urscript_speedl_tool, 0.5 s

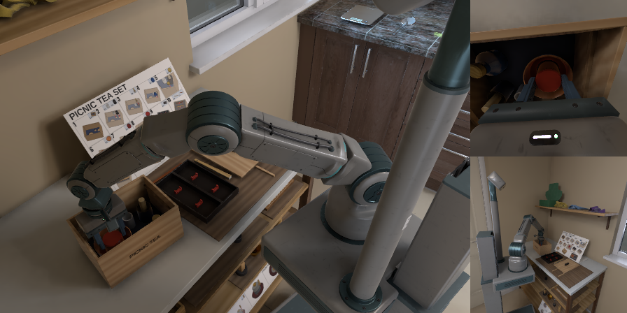R -355 823 580, -2 100 0, -73 -1 -69, 51. Base. Camera 892, -2 68 73, 100 3 0

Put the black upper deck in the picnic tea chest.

speedl(in_tool([-0.001, 0.000, -0.014, 0.00, 0.00, 0.00]), a=5)
rq_move(101)
set_base([0.000, 0.000, 0.000])
